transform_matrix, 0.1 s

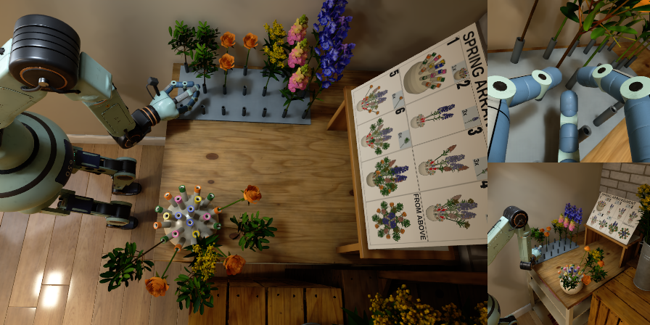R 462 208 95, 71 68 -15, 69 -73 -4, 17, tips 0 -16 147, 15 9 146, -14 9 147. Base. Camera 589 -324 955, 4 32 -95, 100 1 4
matrix: 0.142 0.687 0.713 0.462 0.076 -0.726 0.684 0.208 0.987 -0.043 -0.155 0.095; gripper: 0.017; thumb: 0.000 -0.016 0.147; index: 0.015 0.009 0.146; middle: -0.014 0.009 0.147
base: 0.000 0.000 0.000

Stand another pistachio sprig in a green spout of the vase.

matrix: 0.135 0.698 0.703 0.462 0.074 -0.715 0.696 0.212 0.988 -0.042 -0.148 0.095
